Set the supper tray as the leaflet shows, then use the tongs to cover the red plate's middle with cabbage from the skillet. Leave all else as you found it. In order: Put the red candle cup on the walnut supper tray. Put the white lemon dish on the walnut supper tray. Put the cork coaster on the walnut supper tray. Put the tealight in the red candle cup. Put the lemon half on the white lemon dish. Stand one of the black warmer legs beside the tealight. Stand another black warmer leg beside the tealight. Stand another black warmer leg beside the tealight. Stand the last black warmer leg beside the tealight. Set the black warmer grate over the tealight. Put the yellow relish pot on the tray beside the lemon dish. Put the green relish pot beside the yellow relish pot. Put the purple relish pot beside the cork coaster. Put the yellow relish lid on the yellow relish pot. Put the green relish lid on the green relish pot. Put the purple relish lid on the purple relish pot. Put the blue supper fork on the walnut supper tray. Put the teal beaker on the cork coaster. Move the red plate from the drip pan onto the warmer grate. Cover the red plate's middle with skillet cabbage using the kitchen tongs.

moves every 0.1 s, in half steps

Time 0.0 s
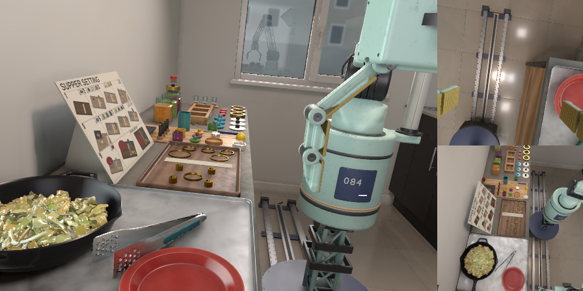C516 R557541350500600500400500506176e591390442

hold
R498500506500502500500
R496500517
R493498539500506500500
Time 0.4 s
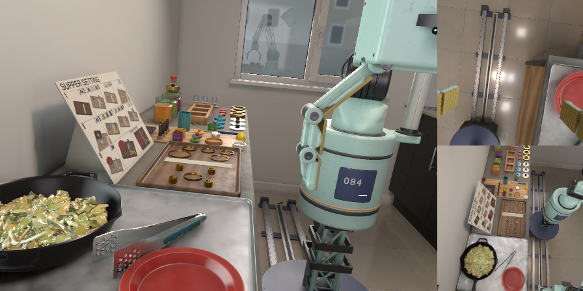C516 R556541352500600500400500507176e591390443

R487498561500512500500
R481496584500516500500
R477498601500518500500
R475496609501520498500
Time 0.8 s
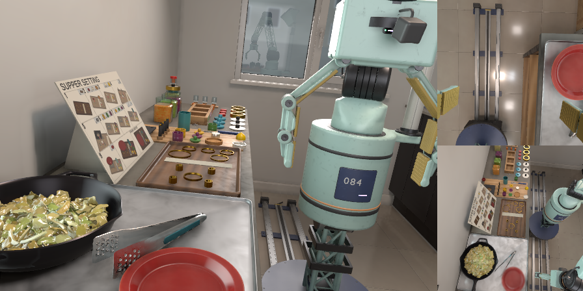C516 R552541371500600499402500520176e589382453

R474496611503520499500
R474498611503520499500
R476498612504520501500
R473498613504520501500
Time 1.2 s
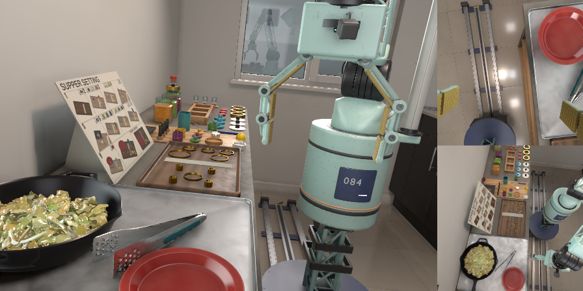C516 R547540394500600498406501534176e588374468

R474498611504520501500
R474498611504520501500
R474498611506520499500
R474498611506520499500
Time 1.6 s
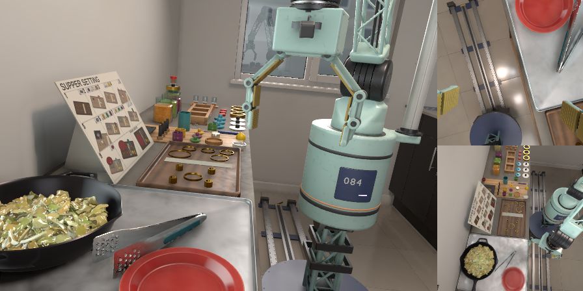C516 R541540418501600498412502548176e587368482

R476498612504520501500
R476496612504520501500
R474496611506520502500
R473498613506520502500
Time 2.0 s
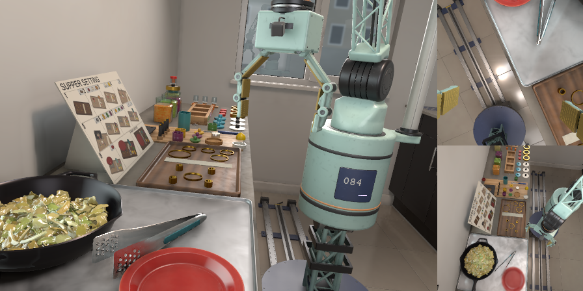C516 R536539442500600498420502561176e587363496

R474498611504520501500
R473498613504520501500
R474498611507520500500
R474498611506520502500
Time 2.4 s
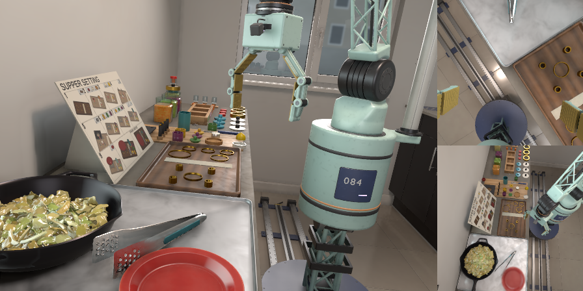C516 R530539466501600497430503572176e587360509

R473498610506520502500
R473498613506520502500
R473500613507520500500
R473498613507520500500
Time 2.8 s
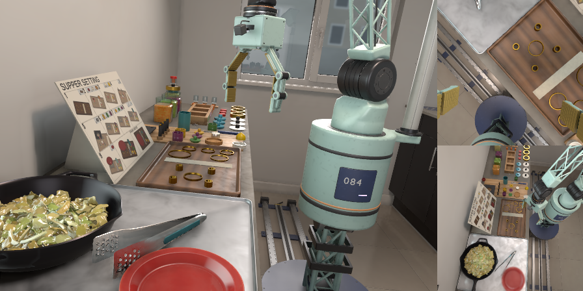C516 R525539489501600497442503581176e587358520

R474498611506520502500
R474498611508520503500
R473498613509520501500
R473498613509520501500
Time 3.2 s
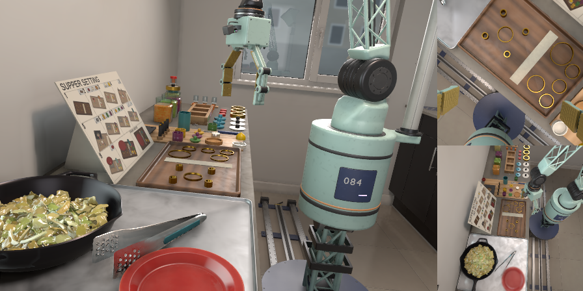C516 R519538513500600497455503589176e586358530

R473498613507520500500
R475498614507520500500
R472500614507522500500
R472498614509522501500
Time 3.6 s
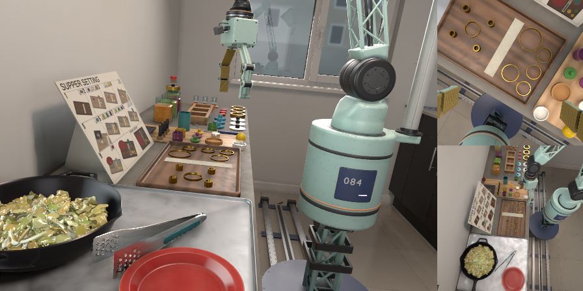C516 R514538537500600496469504595176e584358539

R472498614509520501500
R473498613507520500500
R473500613507520500500
R472498614507520500500
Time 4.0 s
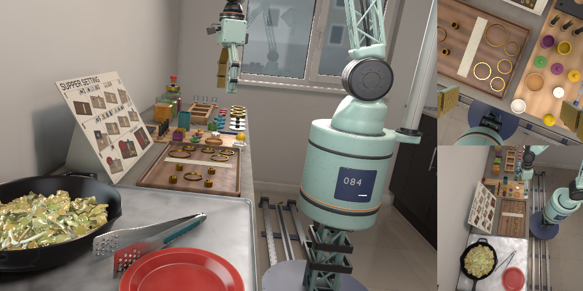C516 R508537560500600496484503599176e580359548

R475498614507520500500
R472498614507520500500
R472500614508520498500
R474498604508518498500
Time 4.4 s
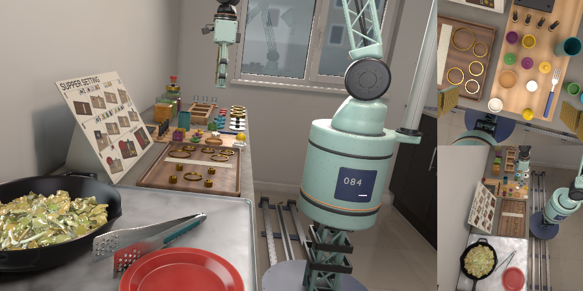C516 R503537584500600497498503600176e575362559

R477500593507516500500
R483498571507512500500
R487500547507508500500
R491500523504504501500
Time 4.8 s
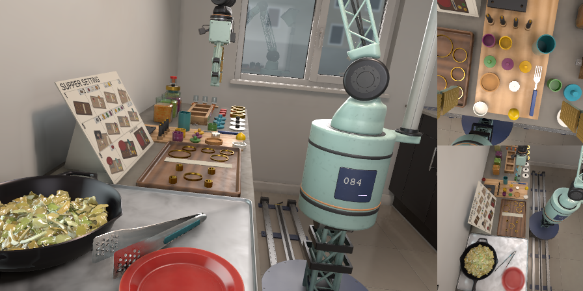C516 R500537597500600498507502600176e571364565

hold
hold
hold
R497500501503500499460
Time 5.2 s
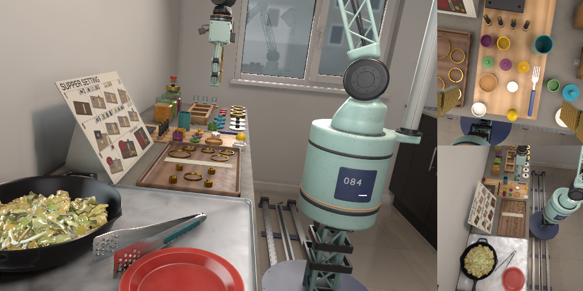C516 R500537597500600499507501600176e571364565

R489504505502500501460
R475510507501500503460
R455518515499500504500
R435526521501500506460
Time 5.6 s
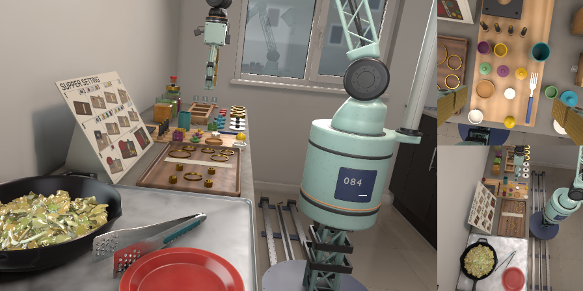C516 R493539599498600500507500600146e567366567

R416534527502500508460
R404538531502500511460
R397540533501500513460
R395540532501500513460
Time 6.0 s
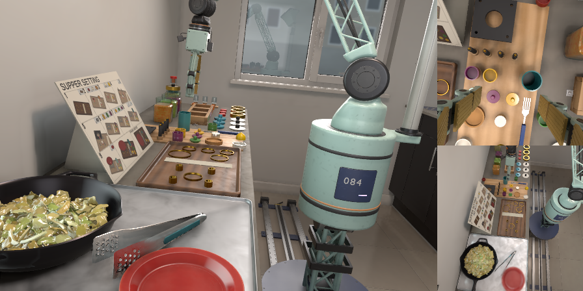C516 R473547606493600500507500600101e552374573

R397540533503500514460
R397540533501500516467
R397540533501500516500
R394540534501500516500
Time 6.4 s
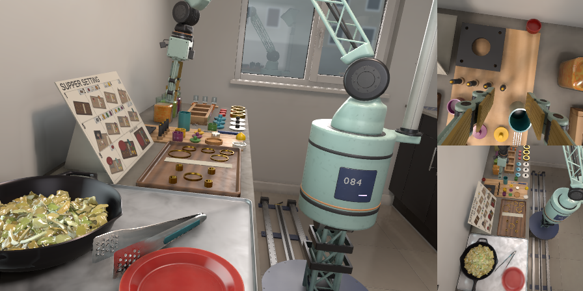C516 R451556613487599500507501600061e538384579

R395540532503500517500
R398540532504500515500
R398538532503500514500
R395542532501500516500
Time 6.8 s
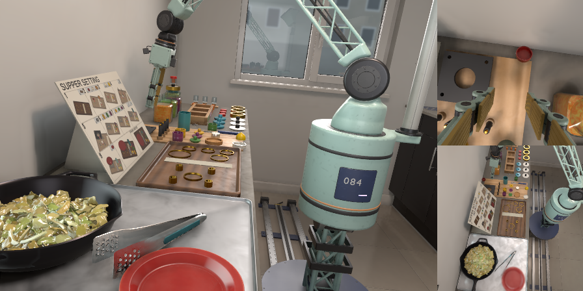C516 R429564619480598501507500600061e524396585

R397544533502500518500
R401546531502500518500
R414548526501500516500
R433548519503500514500
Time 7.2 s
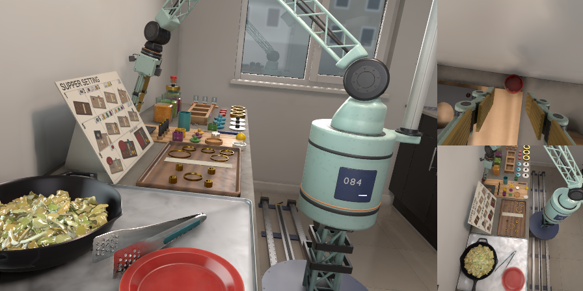C516 R410575626473596501507501600061e512410590

R460540512
R482528505502500508500
R494512501
hold
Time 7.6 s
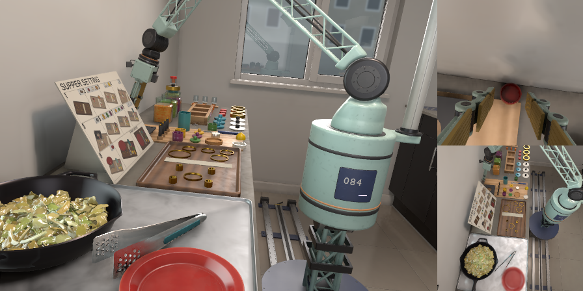C516 R406580627469595502506500600061e508416592

hold
R500500500502500501500
hold
hold
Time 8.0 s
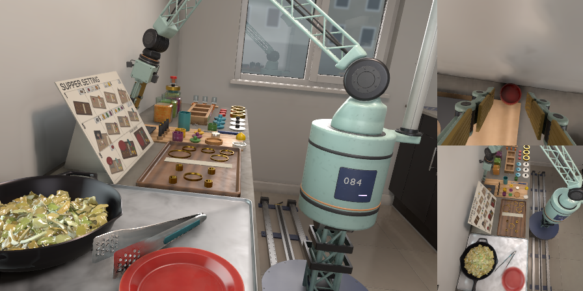C516 R406580627469595502506500600061e509415592

R496504502
R492512502
R487524501
R487530501
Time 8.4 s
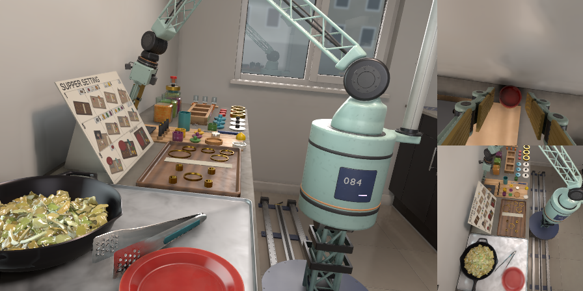C516 R404583627469595502506500600061e507418592

R490526500
R494518501
R497506501
hold
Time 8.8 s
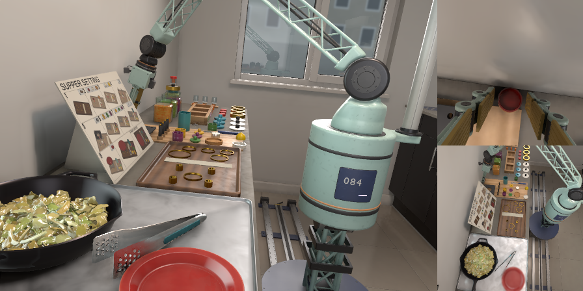C516 R403586627469595502506500600061e505421593

R500500500
R500500500500500500479
hold
hold
hold
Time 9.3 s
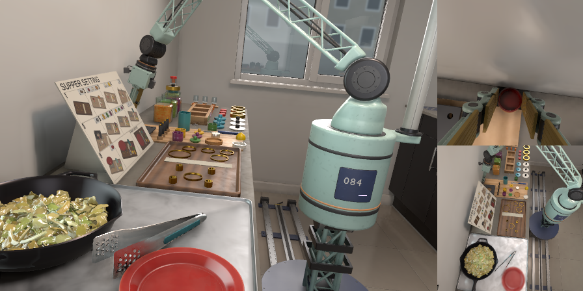C516 R403586627469595502506500600046e505421593

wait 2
R500498500500500500494
R503490499
R509476497
R521456488
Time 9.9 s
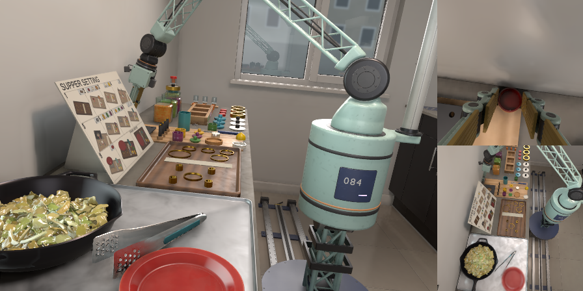C516 R404584627468595502506500600045e506419592

R533438477
R544426460500500500500
R554424447
R561438433
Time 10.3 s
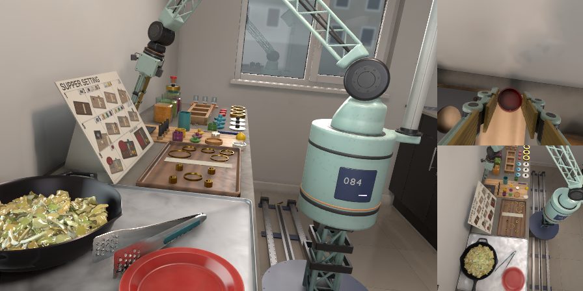C516 R412570619466594503507499600045e516404586

R566456422
R567476413
R568488408497498498500
R566498407
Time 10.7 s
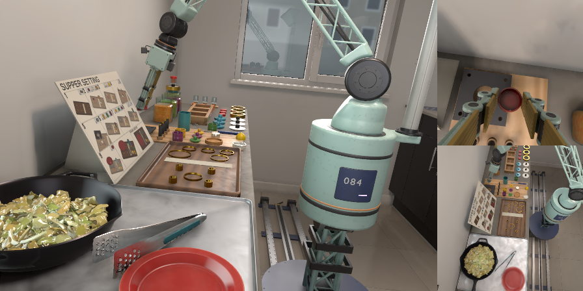C516 R427563602466594503507499600045e526392575

R566502407497500498500
R568502406
R566502405
R563500405498498499500
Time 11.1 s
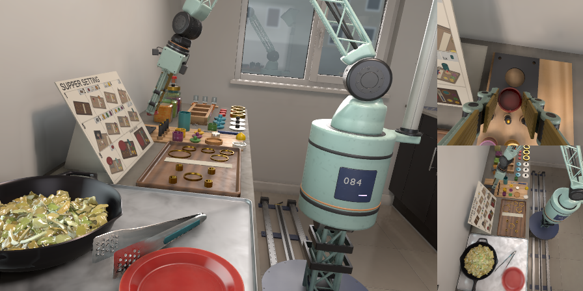C516 R441563582465594503507499600045e532384564

R562502404
R560500403
R558500402
R555502399
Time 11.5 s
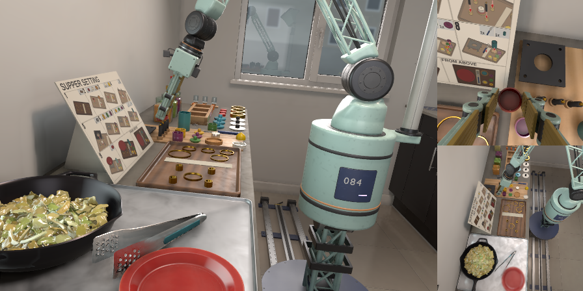C516 R454563562464593504507499600045e538379552

R553502398
R549500398
R546496398498500499500
R544498397
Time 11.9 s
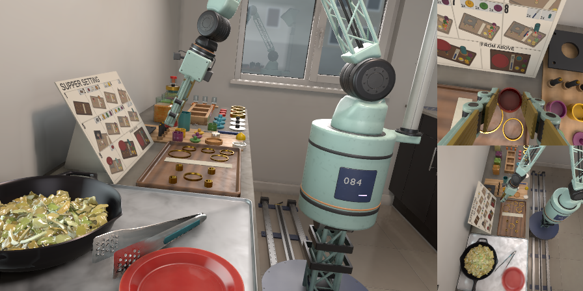C516 R466563540464593504507499600045e542376538

R541496395498498499500
R541498392
R542498390
R536496391496498499500
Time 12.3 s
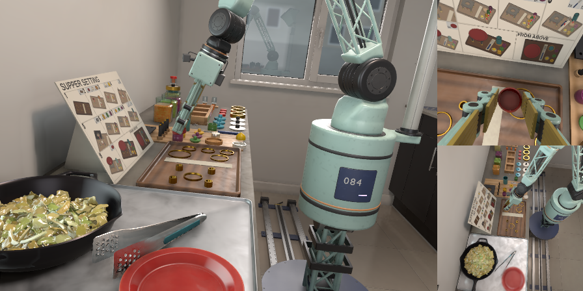C516 R475563518464593504507498600045e547374523

R538500392
R539502391
R539506391497498501500
R537522397
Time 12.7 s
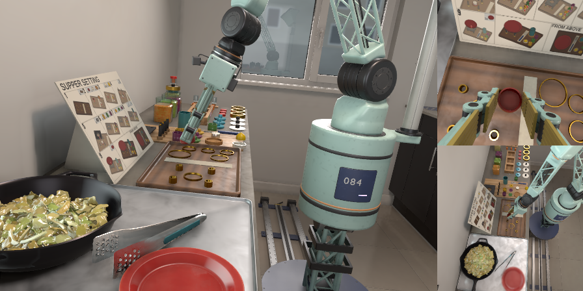C516 R484564496463593504507498600045e551374508

R533542406
R522560430
R512566457496500499500
R505554479
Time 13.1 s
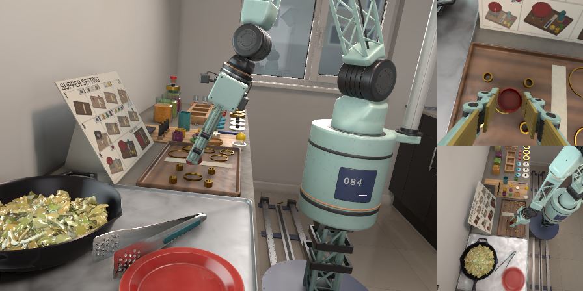C516 R490576481463593504507498600045e545382492

R501536491
R498516499
hold
R500500500
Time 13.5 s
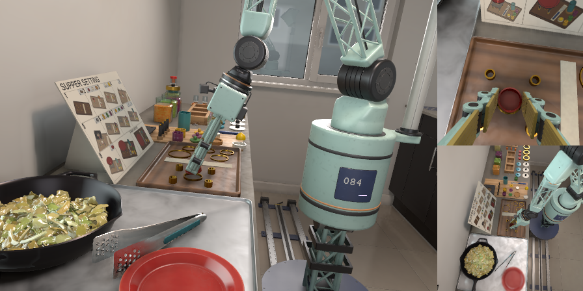C516 R490581480463593502507500600045e541386489

hold
hold
R499506502
R499514502
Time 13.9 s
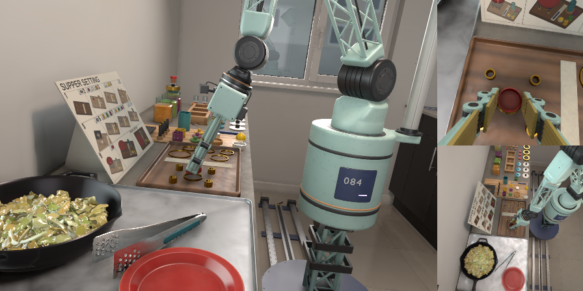C516 R490581480463593502507500600045e541386489

R497520501500498500500
R500518500
R500512500
hold
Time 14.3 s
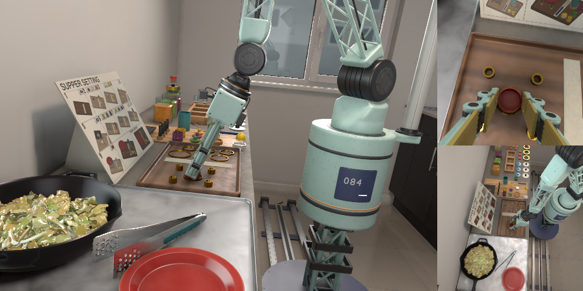C516 R490585480463593502506500600045e537389488

hold
hold
R500500500500500500510
R500500500500500500509
hold
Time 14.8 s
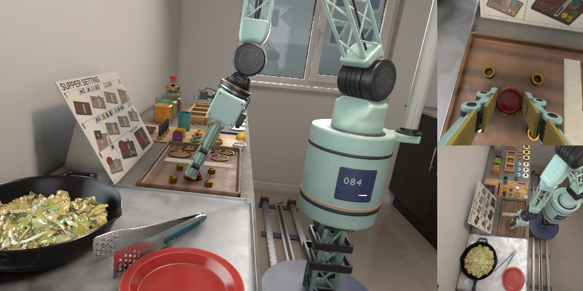C516 R490585480463593502506500600055e537389488

hold
R500496500
R500488500
R500476500
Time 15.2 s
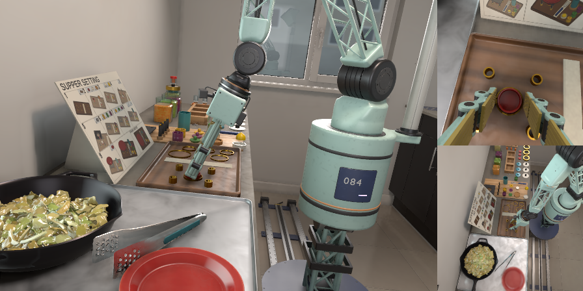C516 R490583480463593502506500600055e538389488

R500462500
R500458500
R500466500
R500480500
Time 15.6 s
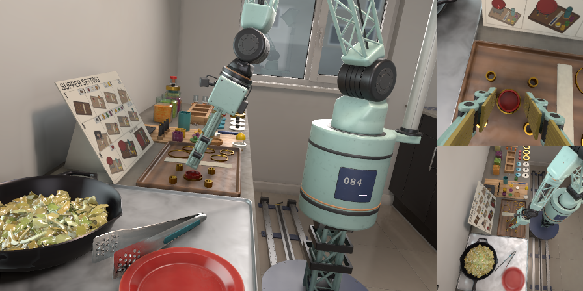C516 R490576480463593502506500600055e545382492

R500492500
hold
hold
hold
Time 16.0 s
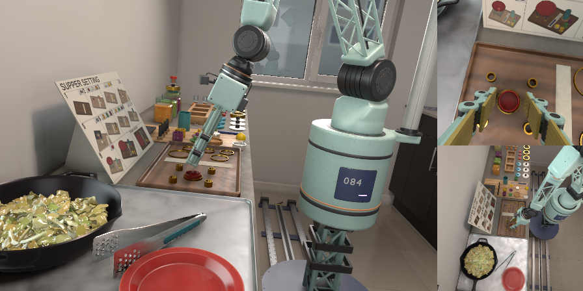C516 R490575480463593502506500600055e546382493

B501500499
B503500494
B508500486
B513500477
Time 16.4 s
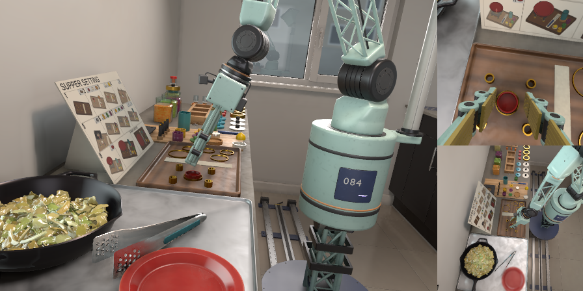C516 R488575481463593503508500600055e545382493

B518500470
B522501462
B526502455
B531502448
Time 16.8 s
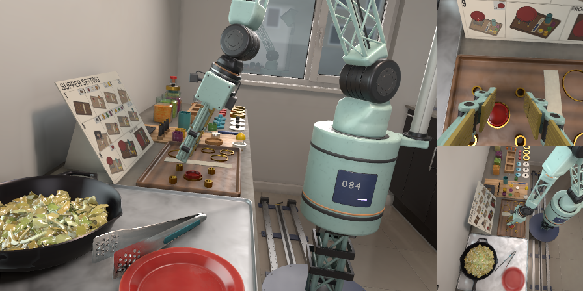C516 R482575487464593506518500598055e539382493

B536504442
B540507437
B544509431
B547512427
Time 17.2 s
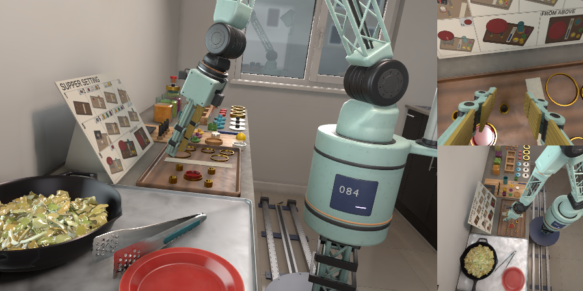C516 R474575498466593513536501593055e531381494

B549516423
B551519420
B552523417
B552527415
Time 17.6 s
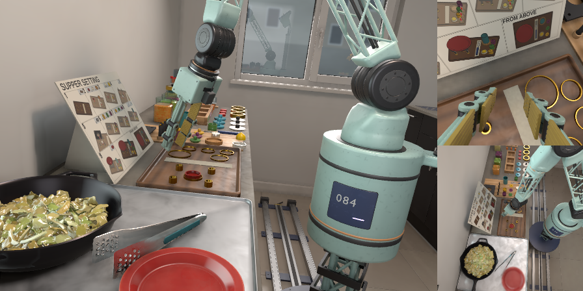C516 R471575511470593520557501582055e526382494

B551531415
B549534415
B546537416
B543538417
